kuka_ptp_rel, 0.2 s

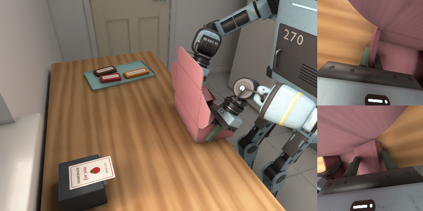R joints 61 31 -60 106 40 -76 70, 520 -98 930, 48 25 -84, -7 -95 -32, 65. L joints 68 29 -74 99 33 -78 64, 534 111 885, 50 -3 -86, -6 -100 0, 9. Torso joints 494. Base. Camera 898 571 1434, -28 -75 -60, -94 34 1

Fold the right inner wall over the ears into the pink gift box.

R: PTP_REL {A1 2.64, A2 -3.95, A3 -5.45, A4 -2.20, A5 -6.89, A6 -8.00, A7 -0.17}
R: GRIP(49.9)
L: PTP_REL {A1 0.01, A2 -0.02, A3 0.00, A4 -0.07, A5 0.02, A6 0.04, A7 -0.03}
L: GRIP(0.0)
